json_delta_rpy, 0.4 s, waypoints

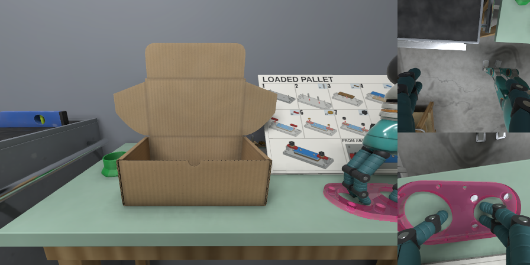R 462 -350 879, -1 2 -100, 8 100 2, 48, tips 0 -33 146, 12 32 147, -12 32 147. L 328 480 1190, 0 0 -100, 0 -100 0, 126, tips 0 75 145, 12 -74 147, -12 -74 147. Base. Head 0 14. Camera 201 0 1070, 97 0 -25, 0 -100 0

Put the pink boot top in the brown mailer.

{"right": {"position": {"x": 0.2, "y": 0.1, "z": 0.5}, "rotation": {"roll": 0.5, "pitch": 0.1, "yaw": 0.5}, "grip": 0.25, "thumb": {"thumb_x": 0.0, "thumb_y": 8.8, "thumb_z": 0.0}, "index": {"index_x": 0.0, "index_y": -8.5, "index_z": 0.0}, "middle": {"middle_x": 0.0, "middle_y": -9.0, "middle_z": 0.0}}, "left": {"position": {"x": 0.0, "y": 0.0, "z": -0.1}, "rotation": {"roll": -0.1, "pitch": 0.0, "yaw": 0.0}}, "base": {"forward": 0.0, "left": 0.2, "turn_left": 0.0}, "head": {"pan": 0.2, "tilt": 0.0}}
